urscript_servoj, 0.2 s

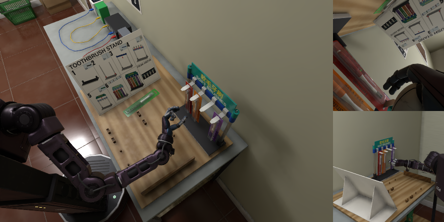R joints -53 27 73 84 -14 44 -23, 132 -669 197, 50 -83 24, 85 52 0, 41, tips 12 13 105, 20 65 105, 5 66 106, -9 33 55, -18 33 50. Torso joints 668. Base. Camera -268 -607 893, 52 0 -86, -7 -100 -4
servoj([-0.9300, 0.4703, 1.2676, 1.4716, -0.2434, 0.7688, -0.4046])
rq_move(127)
set_thumb([0.012, 0.013, 0.105])
set_index([0.020, 0.065, 0.105])
set_middle([0.005, 0.066, 0.106])
set_ring([-0.009, 0.033, 0.055])
set_little([-0.018, 0.033, 0.050])
set_torso([0.668])
set_base([0.000, 0.000, 0.0000])

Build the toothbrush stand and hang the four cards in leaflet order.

servoj([-0.9313, 0.4706, 1.2688, 1.4718, -0.2429, 0.7689, -0.4037])
set_thumb([0.012, 0.012, 0.105])
set_base([0.000, 0.000, 0.0002])
